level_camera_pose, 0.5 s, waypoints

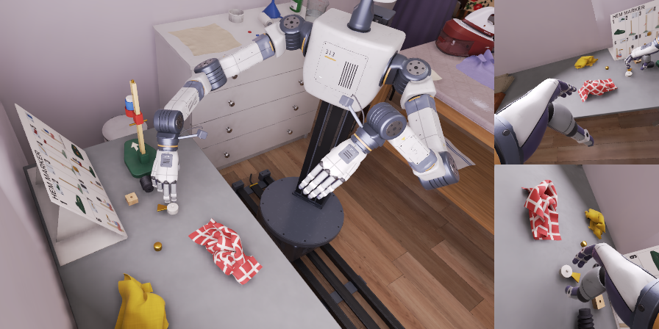R -141 918 781, 1 100 1, 1 1 -100, 49, tips 15 15 124, 24 79 125, 7 79 125, -10 40 66, -21 39 60. L 259 703 684, -25 94 23, 66 0 75, 96, tips 15 12 123, 21 -106 124, 4 -106 125, -13 -107 122, -28 -104 102. Base. Camera 991, 7 70 71, 99 -10 0
R465729445501600501501501400049t500500500i500500500m500500500r500500500l500500500 L565676421475594523566500575096t500500500i500500500m500500500r500500500l500500500 B500500500

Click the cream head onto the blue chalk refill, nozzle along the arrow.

R465736440500600500508500400049t500499500
